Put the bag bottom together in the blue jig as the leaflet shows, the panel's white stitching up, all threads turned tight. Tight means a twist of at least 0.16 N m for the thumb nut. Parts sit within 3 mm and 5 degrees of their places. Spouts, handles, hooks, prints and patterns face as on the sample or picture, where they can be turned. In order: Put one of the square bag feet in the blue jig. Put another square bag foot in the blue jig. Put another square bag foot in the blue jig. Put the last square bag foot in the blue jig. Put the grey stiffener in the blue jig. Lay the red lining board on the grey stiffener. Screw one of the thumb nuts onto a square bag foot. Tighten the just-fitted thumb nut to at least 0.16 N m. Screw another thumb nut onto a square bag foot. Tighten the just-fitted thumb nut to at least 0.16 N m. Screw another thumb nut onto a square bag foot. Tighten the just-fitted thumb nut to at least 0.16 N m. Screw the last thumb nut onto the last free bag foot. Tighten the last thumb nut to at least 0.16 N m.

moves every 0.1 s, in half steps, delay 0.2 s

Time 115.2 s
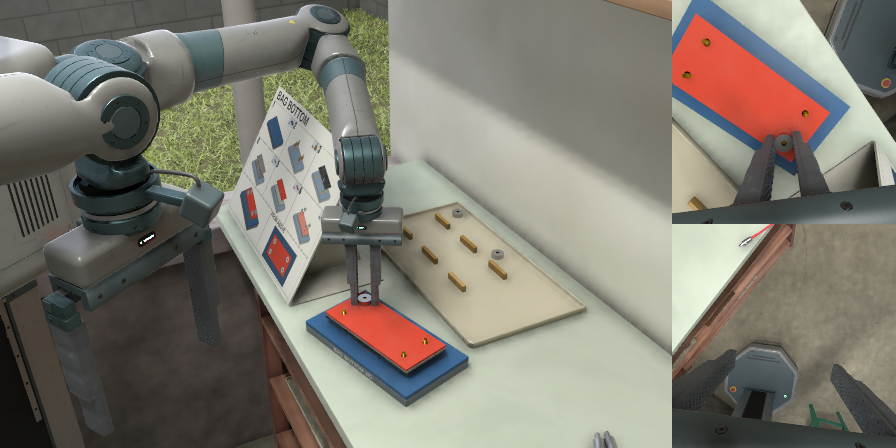C531 R452619380500600500444500417128e386546327 L501693510499600501402499521023e483600588

L503496492496656499500e503496497
L503496492496656499500e503494497
L503496492496654499500e503494497
L503496492497654497500e504496495
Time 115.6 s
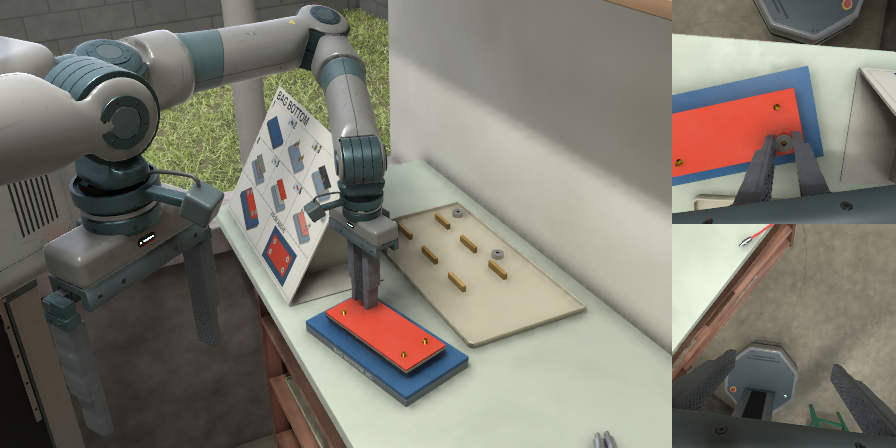C531 R452620380500600500444500417128e386546327 L501693510499600501450499587023e483600588

L503496492497654497500
L503496492497654497500
L502496494496654499500
L499498497498648499500
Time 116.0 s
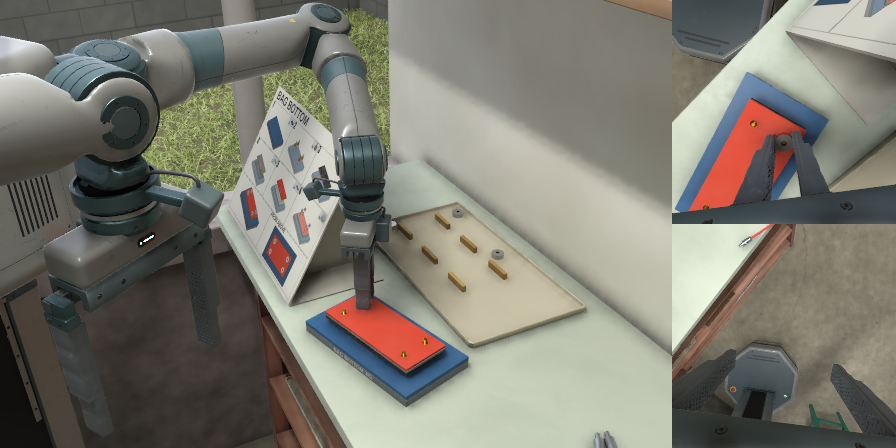C531 R452620380500600500444500417128e386546327 L501693510499600501531499595023e484599588

L492498504498610499500
L489500509
L488500511
hold
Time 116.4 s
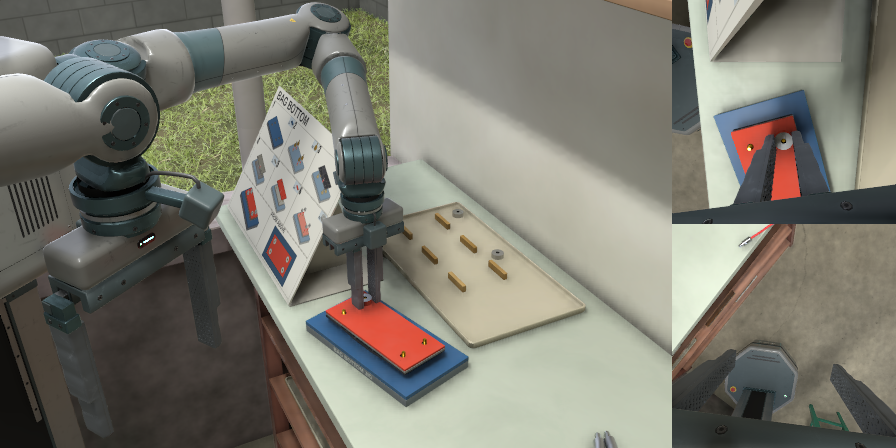C531 R452620380500600500444500417128e385546327 L501693510500600500589500546023e483599588

hold
hold
L492498506504502501510
L492498506504502501507
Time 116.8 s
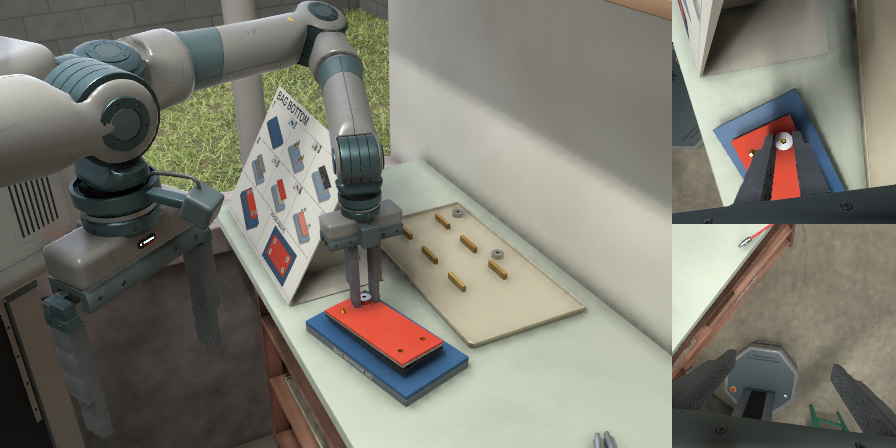C531 R452620380500600500444500417128e385546327 L501693510501600498593500536023e482598590

L495498503
hold
L498498499500494500500
L498498499500458500500
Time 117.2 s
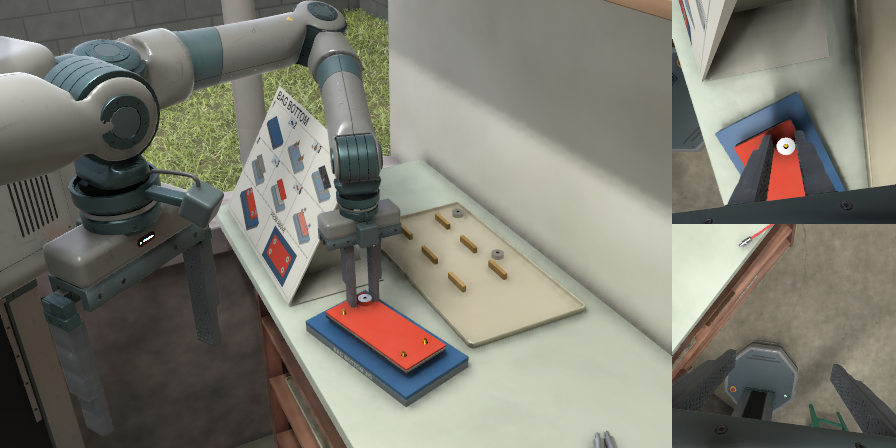C531 R452619380500600500444500417128e386546327 L500693511501600500594500535030e482599590

L497498501500416500500
L497498501500380500500
L498498499500364500500
L499498497500360500500
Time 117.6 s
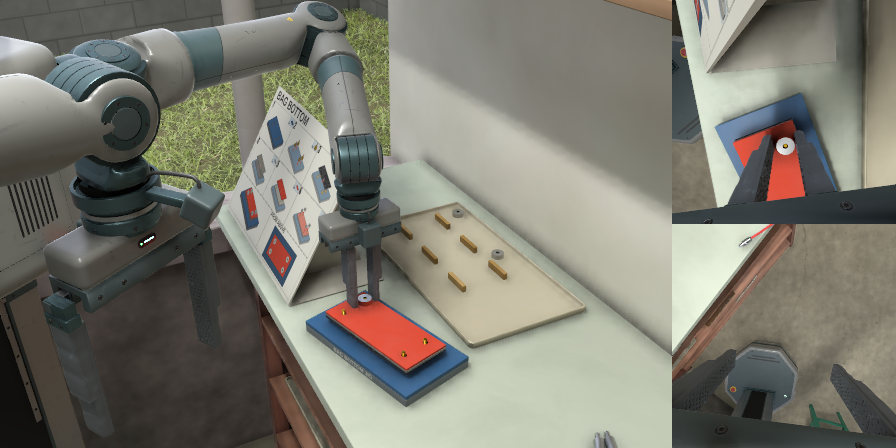C531 R452620380500600500444500417128e386546327 L500694511500600500586500551030e482599590

L499496497500360500500
L499496497500360500500e505498497
L499496497500366500500
L501496496500400500500
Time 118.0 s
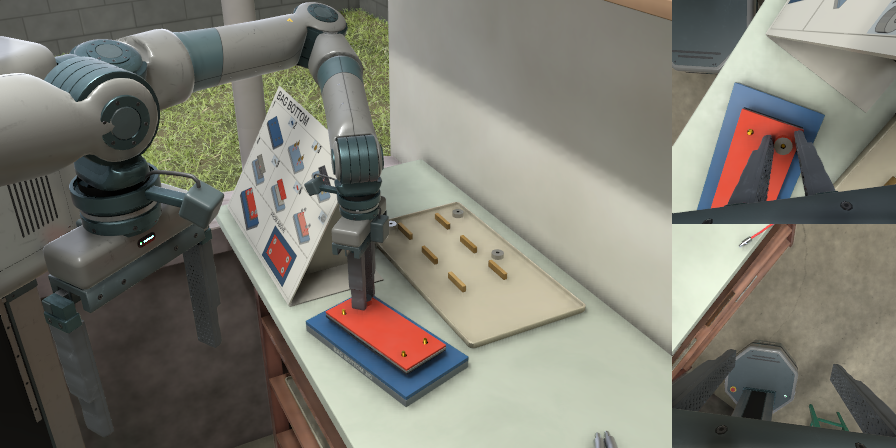C531 R452620380500600500444500417128e386546327 L500694511500600500529500596030e482599590

hold
hold
L499498497
hold
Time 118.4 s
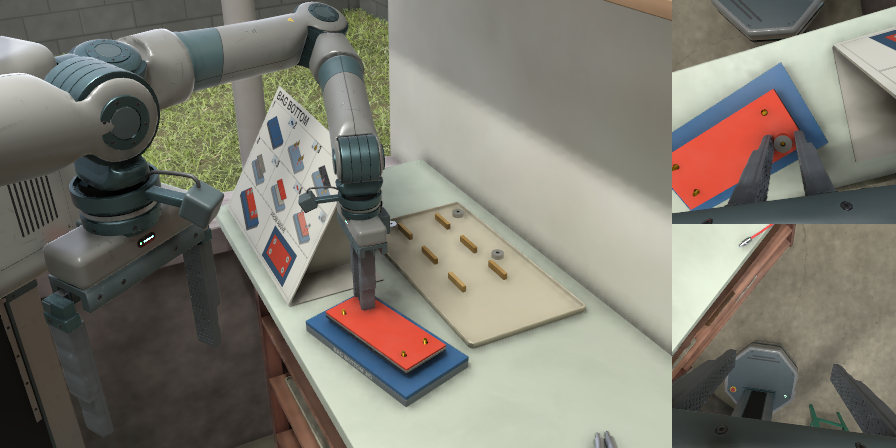C531 R452620380500600500444500417128e386546327 L501693511500600500470500595030e483599589

L498498499500500500470
hold
hold
hold
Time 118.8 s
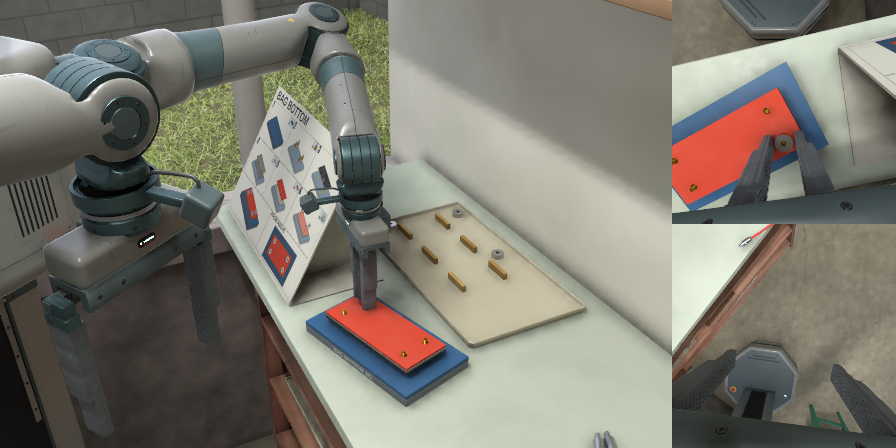C531 R452620380500600500444500417128e386546327 L501693510500600500467500594023e483599589

hold
L495498503
L492498504500508500500
L492498506500544500500
L492498504500588500500
L492498504500626500500
L494498504501636498500
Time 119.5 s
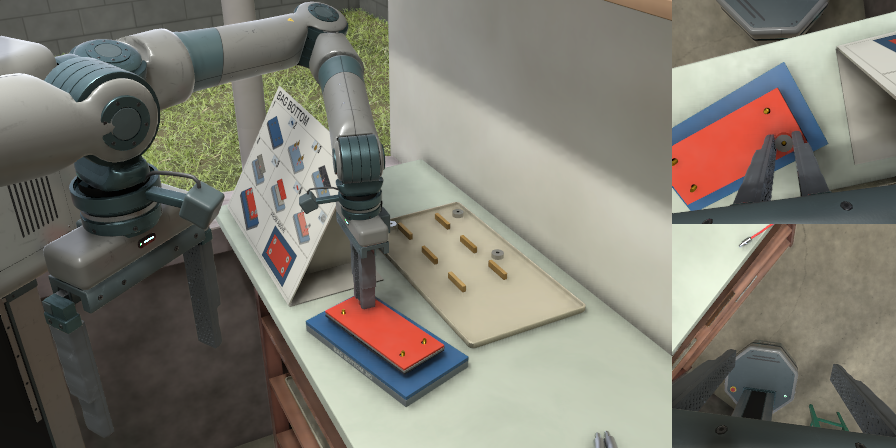C531 R452620380500600500444500417128e386546327 L501693511500600500472500596023e482599589

L497498503501604498500
hold
L497498501502528501500
hold
